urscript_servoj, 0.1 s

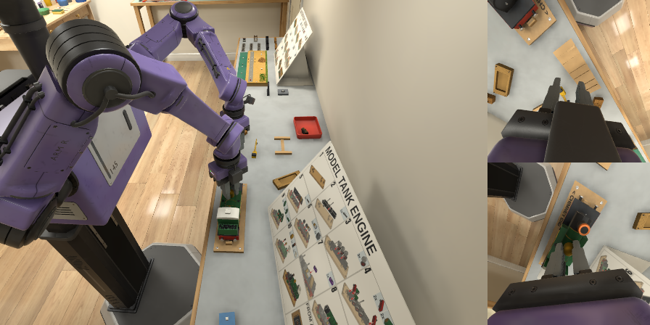R joints 142 -13 40 108 -14 -44 122, 382 25 97, 0 0 -100, 77 63 0, 19. L joints 129 64 40 132 -63 -82 -51, 378 241 97, 0 0 -100, -72 70 0, 33. Torso joints 735. Base. Camera 479 -485 701, -8 72 -69, 100 7 -3
servoj([2.4778, -0.2257, 0.6963, 1.8839, -0.2391, -0.7644, 2.1251]) # right
rq_move(205) # right
servoj([2.2540, 1.1124, 0.6954, 2.3007, -1.1034, -1.4233, -0.8864]) # left
rq_move(167) # left
set_torso([0.735])
set_base([0.000, 0.000, 0.0000])

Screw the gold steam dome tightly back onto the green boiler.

servoj([2.4782, -0.2277, 0.6952, 1.8826, -0.2356, -0.7642, 2.1308]) # right
rq_move(159) # right
set_base([0.000, 0.000, -0.0001])
